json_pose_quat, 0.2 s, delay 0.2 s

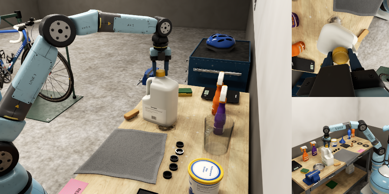R 595 608 260, 0 1 -100, -90 -43 -1, 46. Camera 936 -479 695, -32 84 -44, 94 35 -2
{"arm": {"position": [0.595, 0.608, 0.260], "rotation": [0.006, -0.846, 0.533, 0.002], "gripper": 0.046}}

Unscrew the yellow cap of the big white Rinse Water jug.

{"arm": {"position": [0.596, 0.608, 0.254], "rotation": [0.001, -0.888, 0.460, -0.001], "gripper": 0.037}}
